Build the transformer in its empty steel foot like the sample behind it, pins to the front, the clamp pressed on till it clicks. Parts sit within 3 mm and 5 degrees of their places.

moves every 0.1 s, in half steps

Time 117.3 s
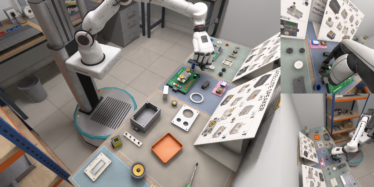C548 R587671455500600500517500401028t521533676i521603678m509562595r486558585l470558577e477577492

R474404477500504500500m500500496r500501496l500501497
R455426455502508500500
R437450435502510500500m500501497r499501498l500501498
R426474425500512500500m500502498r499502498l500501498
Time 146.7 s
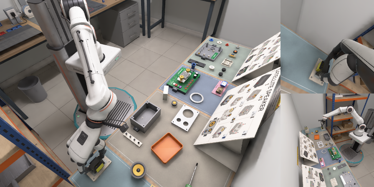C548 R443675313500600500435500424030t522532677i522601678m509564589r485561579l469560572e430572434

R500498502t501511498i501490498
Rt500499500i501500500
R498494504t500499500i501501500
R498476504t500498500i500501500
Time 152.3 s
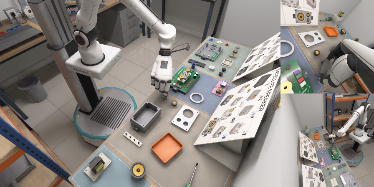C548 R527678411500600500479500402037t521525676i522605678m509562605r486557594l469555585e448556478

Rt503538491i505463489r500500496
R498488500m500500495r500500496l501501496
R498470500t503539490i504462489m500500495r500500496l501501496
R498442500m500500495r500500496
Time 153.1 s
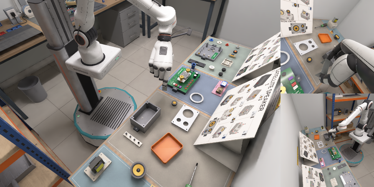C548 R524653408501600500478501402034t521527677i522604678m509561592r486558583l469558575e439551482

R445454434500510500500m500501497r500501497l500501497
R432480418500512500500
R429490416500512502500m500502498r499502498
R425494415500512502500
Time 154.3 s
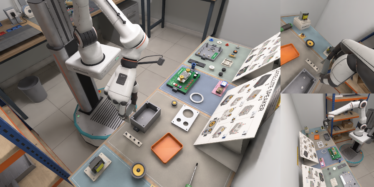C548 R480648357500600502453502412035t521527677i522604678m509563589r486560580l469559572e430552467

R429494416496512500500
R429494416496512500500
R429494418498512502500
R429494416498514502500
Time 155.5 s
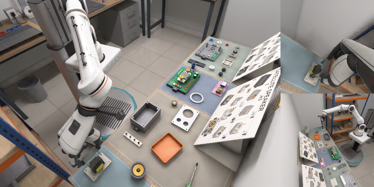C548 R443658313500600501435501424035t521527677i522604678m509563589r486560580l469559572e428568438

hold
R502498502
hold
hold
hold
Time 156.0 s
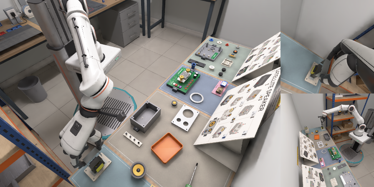C548 R443659313500600500435500424035t521527677i522604678m509563589r486560580l469559572e428568438

hold
R499496506
hold
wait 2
R500504500
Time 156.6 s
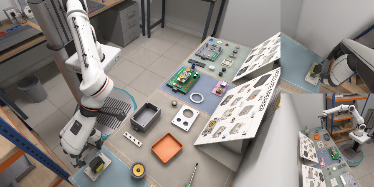C548 R443658314500600500435500424035t521527677i522604678m509563589r486560580l469559572e428568438

R500512496500500498500
R500522496
R498528500
R500530504
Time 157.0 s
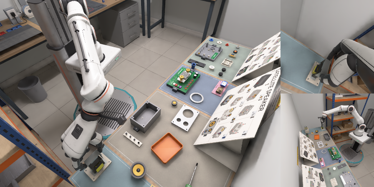C548 R443663313501600500435501424035t521527677i522604678m509563589r486560580l469559572e429570436

R500528504
R500530504
R500528502498500500500t505539490m500501500r500502499
R500518502
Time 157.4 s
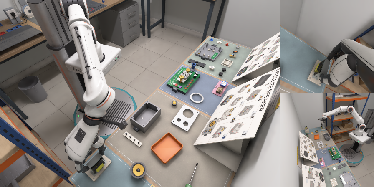C548 R443670313501600500435500424036t521527677i522604678m509564589r486560580l469559572e429571435

R500508504
hold
hold
hold
R498506502
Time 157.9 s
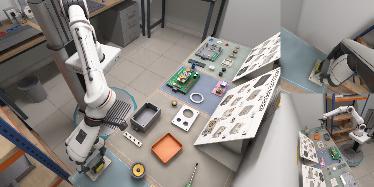C548 R443672313501600500435500424036t522527677i522604678m509564589r486561579l469559572e429571435

R496516502500498500500
R498516502
R500510502
R500516502
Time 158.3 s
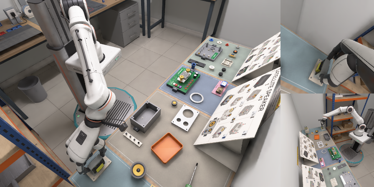C548 R443674313501600500436500423036t522527677i521604678m509564589r486561579l469559572e429572434

R498522504
R498528504
R500534504t502539490
R500528504
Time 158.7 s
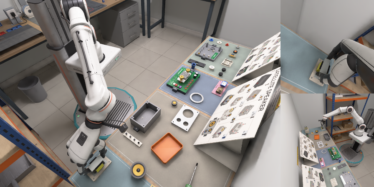C548 R443676312501600499436500423036t523526677i521603678m509564589r486561579l469559572e430572433

R498532504502500500500
R498532504
R498524504
R497506506
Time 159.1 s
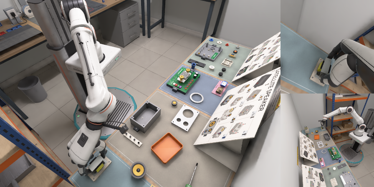C548 R443677312501600499436500423036t521526677i522603678m509564589r486561579l469559572e430573433

R497494506
R500484504
R500476502
R500480502
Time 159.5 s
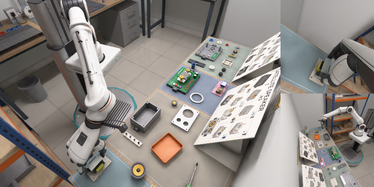C548 R443675313501600500436500423035t521527677i522603678m509564589r486561579l469559572e429572434

hold
hold
R498498504497500494500
R498498504491500489500
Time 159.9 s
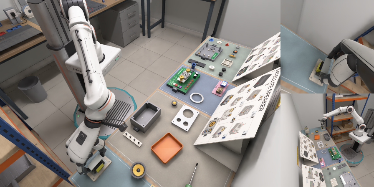C548 R443674313502600499436501423036t521527677i522603678m509564589r486561579l469559572e429571434

R495496506486502484500
R495498508480502480500
R493500507478502478500
R493500509481502476500
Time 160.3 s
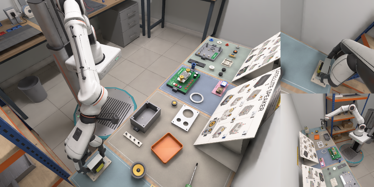C548 R443674312516598486435499424036t521526677i522603678m509564589r486561579l469559572e425566440

R495500508482500478500
R495500506484500482500
R497500506487502487500
R499498506491502489500
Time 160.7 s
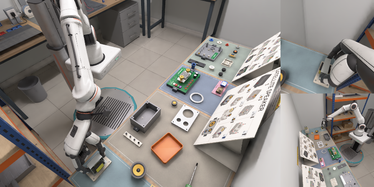C548 R443675313529592474435499424036t521526677i522603678m509564589r486561579l469559572e422562443

hold
hold
hold
R498502502
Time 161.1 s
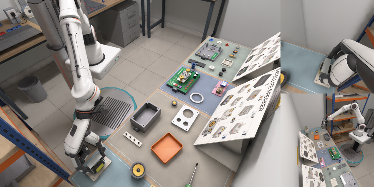C548 R443674313531591473435499424036t521526677i522603678m509564589r486561579l469559572e421562444

R498506500
R498508500
R500506502498498500500
R500506502
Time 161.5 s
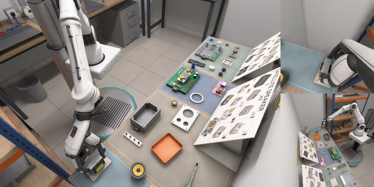C548 R443677312531591472435499424036t521526677i522603678m509564589r486561579l469559572e421562443

R500504502
R500502502
hold
hold
hold
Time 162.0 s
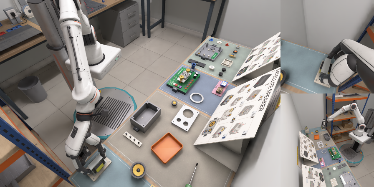C548 R443677312531591472435499424036t521526677i522603678m509564589r486561579l469559572e421563442

R500500502500502502500
R500504504
R500508504498500502500t505539490
R498514504
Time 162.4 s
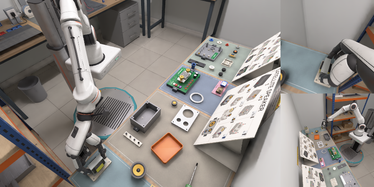C548 R443678312530591471435498424036t522526677i522603678m509564589r486561579l469559572e422563442

R498522502
R500528502
R500532502t501539490
R500534502
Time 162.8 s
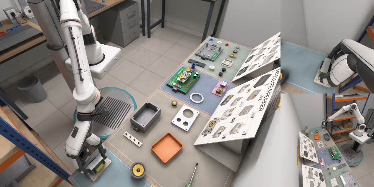C548 R443678312531590471435498424036t523526677i522603678m509564589r486561579l469559572e422563442

R500536502
R500534502
R500522502
R500510502
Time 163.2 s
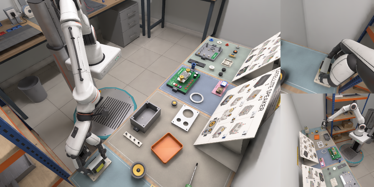C548 R443678312531591471435498424036t523526677i522603678m509564589r486561579l469559572e422563442

R500500502
R500492502
R500490502
hold
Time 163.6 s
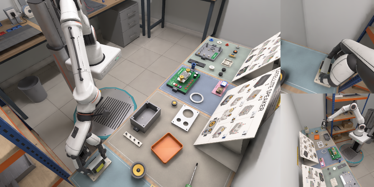C548 R443678312530591472435498424036t522526677i522603678m509564589r486561579l469559572e422563442

hold
R498494502t502530493i503472493
R498498502t501510499i501490499
Rt500499500i500501500
Rt500499500
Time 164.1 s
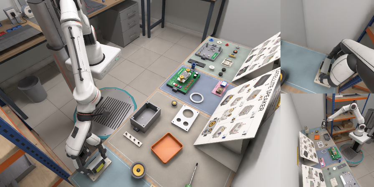C548 R443678312530591471435498424039t522524677i521605678m509564589r486561579l469559572e422563442

Rt500499500i500502500
R500496504t500499500i500502500
R500480504t500496500i500506500m500499502r500499502l500499502
R500460504t499491499i500511500m500499508
R500436504t499488500i500514500m500499508r500497508l501497507
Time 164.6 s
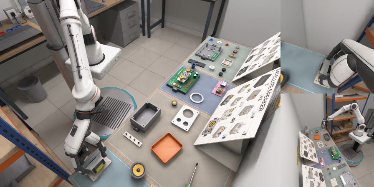C548 R443674312530591471435498424047t522519677i521612678m509563592r486560581l469558573e421561444

R499424510t499490500i500512500m500500509r500498505l501498505
R496416520t500495500m500499508r500498509l502497505
R491422531m500499507r500499507l501498504
R490436533r500499506
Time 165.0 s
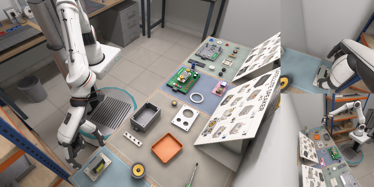C548 R442657316530591471434497425062t521510677i521623678m509562604r486557591l470554581e419555454

R493452529l500500502
R496474518502500500500l500501502
hold
Rl501501502
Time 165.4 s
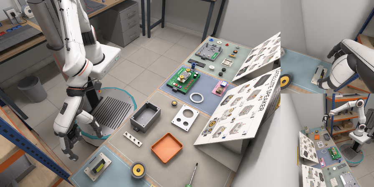C548 R441650320530591471434498425062t521509677i521624678m509562605r486557594l469555583e418553459

hold
hold
hold
hold
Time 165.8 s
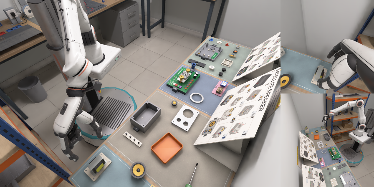C548 R441651320530591472435498424062t521509677i521624678m509562605r486557594l470555585e418553459

hold
hold
hold
hold
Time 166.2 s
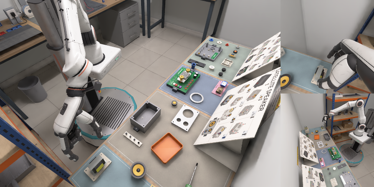C548 R441651320530591472435498424062t521509677i521624678m509562605r486557594l470555585e418553459

done
